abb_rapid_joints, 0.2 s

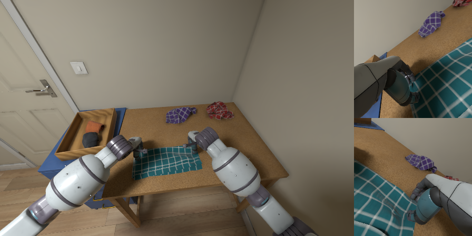R joints 31 26 -27 111 12 -79 31, 652 -155 823, 0 0 -100, 100 4 0, 37, tips 21 29 153, 30 87 154, 6 87 154. L joints 39 40 -43 113 19 -74 48, 638 171 824, 0 0 -100, -100 3 0, 37, tips 21 -29 153, 30 -87 154, 6 -87 154. Torso joints 524. Base. Head -6 41. Camera 165 -9 1507, 75 -8 -66, -10 -99 0
T_ROB_R: MoveAbsJ [30.8,26.2,-26.9,111.5,12.2,-78.7,31.3], vmax, fine, tool0;
T_ROB_R: g_MoveTo 37.3;
T_ROB_R: Set_thumb [21.4,29.1,152.9];
T_ROB_R: Set_index [29.6,86.8,154.4];
T_ROB_R: Set_middle [5.7,86.9,154.5];
T_ROB_L: MoveAbsJ [39.3,40.4,-42.7,113.4,18.6,-74.4,47.8], vmax, fine, tool0;
T_ROB_L: g_MoveTo 37.2;
T_ROB_L: Set_thumb [21.1,-29.1,153.3];
T_ROB_L: Set_index [30.0,-86.6,154.4];
T_ROB_L: Set_middle [5.7,-86.8,154.3];
Set_torso [524.4];
Set_base [0.0,0.0,0.0];
Set_head [-5.8,41.3];

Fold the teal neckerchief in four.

T_ROB_R: MoveAbsJ [30.6,26.2,-26.9,111.2,12.1,-78.2,31.3], vmax, fine, tool0;
T_ROB_R: g_MoveTo 37.0;
T_ROB_R: Set_thumb [21.6,29.1,152.8];
T_ROB_R: Set_index [29.6,86.9,154.4];
T_ROB_R: Set_middle [5.7,86.8,154.2];
T_ROB_L: MoveAbsJ [39.2,40.3,-42.8,113.2,18.5,-74.2,47.7], vmax, fine, tool0;
T_ROB_L: g_MoveTo 36.9;
T_ROB_L: Set_thumb [20.9,-29.5,153.4];
T_ROB_L: Set_index [29.5,-87.3,154.4];
T_ROB_L: Set_middle [6.2,-87.2,154.4];
Set_base [0.0,-0.1,0.0];
